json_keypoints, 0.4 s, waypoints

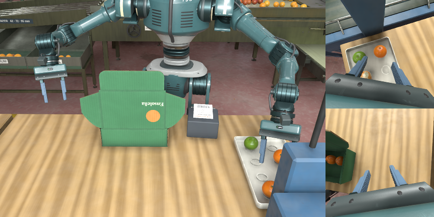R 511 -359 162, 38 24 -90, 53 -85 0, 55. L 626 424 99, 46 -2 -89, -28 -95 -12, 68. Base. Camera 1408 244 692, -85 -19 -49, -22 98 1
{"right": {"points": [466.0, -387.4, 269.2, 491.5, -327.2, 161.8, 530.9, -391.0, 161.6]}, "left": {"points": [570.6, 426.2, 205.8, 613.2, 381.6, 93.8, 637.9, 465.8, 104.6]}, "base": [0.0, 0.0, 0.000]}

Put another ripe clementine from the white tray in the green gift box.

{"right": {"points": [466.1, -387.4, 269.2, 491.6, -327.2, 161.8, 531.0, -391.0, 161.6]}, "left": {"points": [606.1, 421.7, 153.7, 649.2, 378.8, 41.8, 673.0, 460.1, 52.3]}}
